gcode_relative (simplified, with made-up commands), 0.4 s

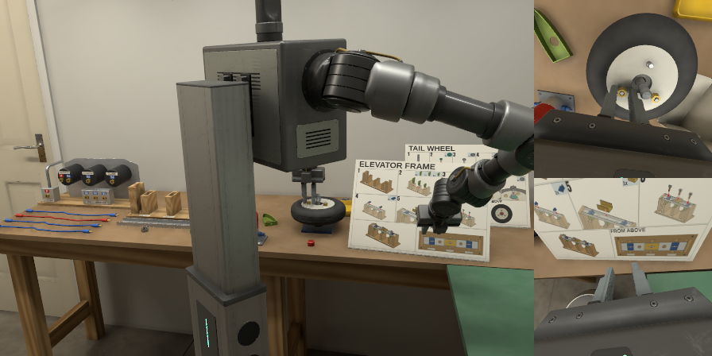R 485 -150 916, 45 54 -71, 76 -64 0, 30. L 398 309 911, 0 0 -100, 63 -77 0, 20. Base. Camera -588 -946 1444, 52 81 -27, 83 -55 -5

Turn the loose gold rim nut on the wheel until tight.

T2 G91 G1 X-0.7 Y-0.3 Z-0.7 A-0.1 B-0.1 C50.1 S20.2
